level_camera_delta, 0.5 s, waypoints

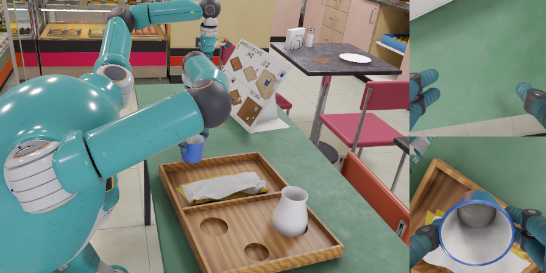R -3 557 1013, 0 100 1, 55 -1 84, 61, tips 0 -42 145, 12 36 147, -12 37 146. L 31 473 1371, 0 100 1, -4 1 -100, 85, tips 0 52 145, 12 -51 147, -12 -50 147. Base. Camera 1466, 3 47 88, 100 -6 0

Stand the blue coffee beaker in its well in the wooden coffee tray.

R548494315499500500485t500515498i500489498m500487498 L500499500500500500501t500501501i500501500m500499500 B500500500
